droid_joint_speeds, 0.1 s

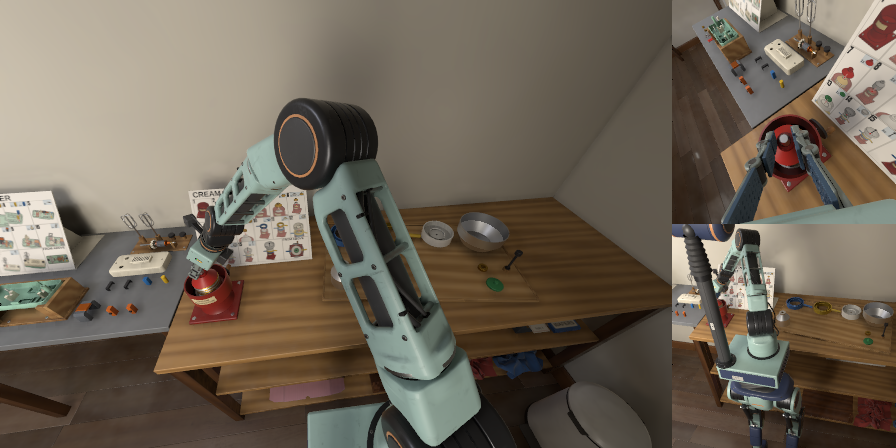R joints -21 41 24 100 15 11 134, 484 478 185, 22 55 -81, 93 -37 0, 27. Torso joints 418. Base. Camera 3 126 761, 74 -8 -67, -11 -99 0

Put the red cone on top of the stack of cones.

[0.00, 0.00, 0.00, 0.01, 0.00, -0.01, 0.00, 0.71, 0.000, 0.000, 0.000, 0.00]
